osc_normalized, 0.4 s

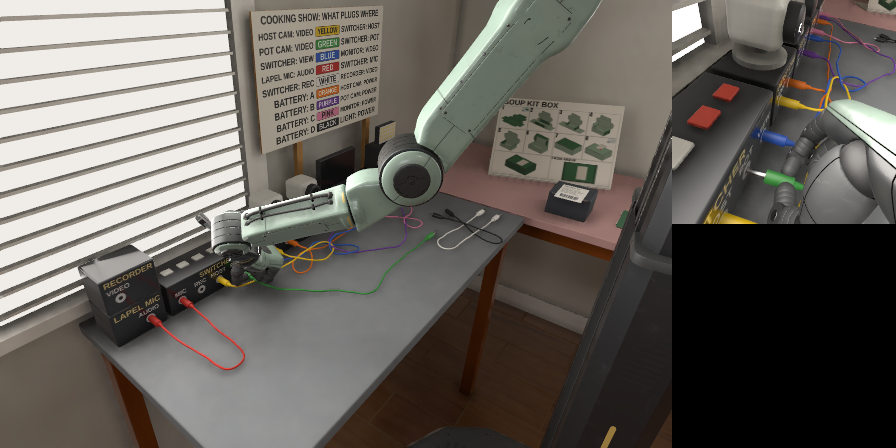R 639 127 21, 42 2 -91, -17 -98 -10, 0, tips 22 45 128, 25 70 130, 8 54 76, -14 51 67. Base. Camera 24 727 635, 46 -75 -48, -85 -53 1

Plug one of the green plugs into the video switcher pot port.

[0.040, -0.004, 0.002, -0.001, -0.025, -0.003, 1.00, 0.000, 0.000, 0.000, 0.000, 0.000, 0.000, 0.000, 0.000, 0.000, 0.000, 0.000, 0.000, 0.000, 0.000, 0.000]
